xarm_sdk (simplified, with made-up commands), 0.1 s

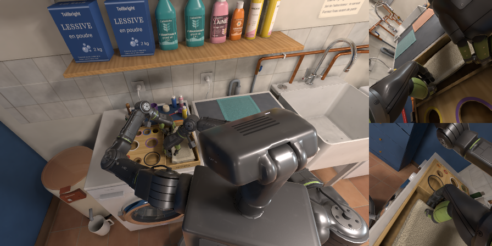R 319 307 38, 0 1 -100, -40 92 1, 9, tips 15 36 124, 21 60 125, 4 60 125, -13 61 122, -28 62 109. L 462 379 35, 0 0 -100, -38 92 1, 10, tips 16 -35 124, 21 -61 125, 4 -61 125, -12 -61 122, -28 -61 110. Base. Camera -151 95 788, 67 20 -72, 24 -97 -5
right.set_servo_cartesian([319.4, 307.5, 37.8, 179.6, 0.0, -156.6])
right.set_gripper_position(82)
right.move_thumb(15.1, 35.9, 123.7)
right.move_index(20.9, 59.7, 124.8)
right.move_middle(4.0, 60.4, 124.7)
right.move_ring(-12.6, 60.6, 121.8)
right.move_little(-28.4, 62.1, 109.5)
left.set_servo_cartesian([462.3, 378.9, 35.5, 179.7, -0.1, -157.4])
left.set_gripper_position(92)
left.move_thumb(16.0, -35.4, 124.2)
left.move_index(20.9, -60.7, 125.4)
left.move_middle(4.4, -60.8, 125.4)
left.move_ring(-12.4, -60.6, 121.6)
left.move_little(-28.0, -61.2, 109.6)
base.move(0.0, 0.0, 0.0)

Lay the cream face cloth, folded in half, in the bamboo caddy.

right.set_servo_cartesian([320.3, 307.3, 38.5, 179.7, 0.0, -156.6])
right.set_gripper_position(162)
right.move_thumb(15.0, 28.9, 124.7)
right.move_index(20.9, 63.7, 125.8)
right.move_middle(4.0, 63.4, 125.7)
right.move_ring(-12.6, 64.6, 121.8)
right.move_little(-27.4, 66.1, 109.5)
left.set_servo_cartesian([462.4, 378.4, 35.6, 179.8, -0.2, -157.4])
left.set_gripper_position(164)
left.move_thumb(15.0, -28.4, 124.3)
left.move_index(20.9, -63.7, 125.4)
left.move_middle(4.4, -63.8, 125.4)
left.move_ring(-12.4, -63.6, 121.6)
left.move_little(-27.0, -66.2, 109.6)
base.move(0.0, -0.1, 0.0)
